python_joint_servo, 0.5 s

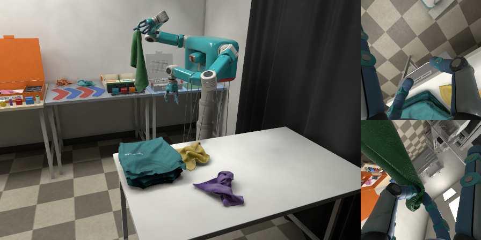R joints 87 47 -37 117 44 -105 64, 517 -150 1469, 91 3 -42, 42 2 91, 1, tips 0 -9 121, 85 0 117, 0 5 118, -75 0 122. L joints 53 42 -59 110 67 -95 73, 397 164 1028, 0 -1 -100, -100 -3 0, 40, tips 0 27 123, 95 0 110, 0 -26 123, -94 0 111. Torso joints 626. Base. Camera 1154 1731 1615, -43 -82 -39, -89 46 3
right.servo_j([1.518, 0.812, -0.650, 2.042, 0.773, -1.829, 1.126])
right.gripper.move(0.001)
right.move_thumb(0.000, -0.009, 0.121)
right.move_index(0.085, 0.000, 0.117)
right.move_middle(0.000, 0.005, 0.118)
right.move_ring(-0.075, 0.000, 0.122)
left.servo_j([0.930, 0.729, -1.035, 1.916, 1.173, -1.655, 1.283])
left.gripper.move(0.040)
left.move_thumb(0.000, 0.027, 0.123)
left.move_index(0.095, 0.000, 0.110)
left.move_middle(0.000, -0.026, 0.123)
left.move_ring(-0.094, 0.000, 0.111)
torso.move(0.626)
base.move(0.000, 0.000, 0.000)

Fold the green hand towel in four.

right.servo_j([1.520, 0.811, -0.649, 2.044, 0.774, -1.832, 1.129])
right.gripper.move(0.000)
right.move_thumb(0.000, 0.009, 0.108)
right.move_index(0.085, 0.000, 0.118)
right.move_middle(0.000, -0.018, 0.100)
left.servo_j([0.929, 0.730, -1.035, 1.920, 1.172, -1.656, 1.285])
left.move_index(0.097, 0.000, 0.108)
left.move_ring(-0.097, 0.000, 0.107)
base.move(0.003, -0.003, 0.046)
